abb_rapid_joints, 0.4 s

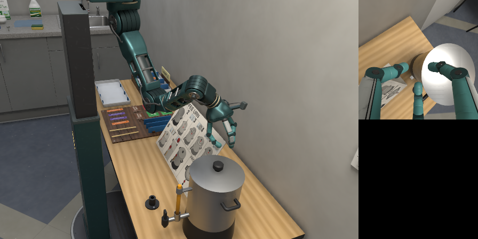R joints 72 34 98 44 -103 97, 325 -487 1094, 20 -43 -88, -92 -39 -2, 45, tips 0 -31 152, 27 15 153, -27 15 152. Torso joints 778. Base. Camera -227 -1228 1734, 37 77 -52, 92 -39 6
MoveAbsJ [72.1,33.6,98.3,44.4,-102.6,96.5], vmax, fine, tool0;
g_MoveTo 45.1;
Set_thumb [0.0,-30.8,152.3];
Set_index [26.7,15.4,152.7];
Set_middle [-26.8,15.5,152.5];
Set_torso [778.2];
Set_base [0.0,0.0,0.0];

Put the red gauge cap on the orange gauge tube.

MoveAbsJ [60.5,41.7,73.6,34.8,-109.3,55.0], vmax, fine, tool0;
g_MoveTo 45.3;
Set_thumb [0.0,-30.9,152.2];
Set_index [26.9,15.3,152.7];
Set_middle [-26.3,15.0,152.5];
